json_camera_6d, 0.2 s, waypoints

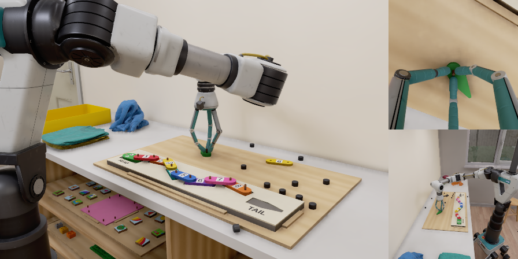R 45 67 1176, 2 97 26, -69 -17 70, 10, tips 0 -13 199, 9 5 199, -10 6 199. Base. Camera 409, -2 -96 -26
{"arm": {"position": [0.045, 0.067, 1.176], "rotation": [-0.721, 0.196, -0.664, -0.693, -0.174, 0.700], "gripper": 0.010, "thumb": [0.000, -0.013, 0.199], "index": [0.009, 0.005, 0.199], "middle": [-0.010, 0.006, 0.199]}, "base": [0.000, 0.000, 0.000]}

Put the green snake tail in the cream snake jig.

{"arm": {"position": [0.045, 0.071, 1.178], "rotation": [-0.720, 0.198, -0.665, -0.693, -0.174, 0.700], "gripper": 0.002, "thumb": [0.000, -0.008, 0.199], "index": [0.005, 0.003, 0.199], "middle": [-0.006, 0.004, 0.199]}, "base": [0.000, 0.000, 0.000]}
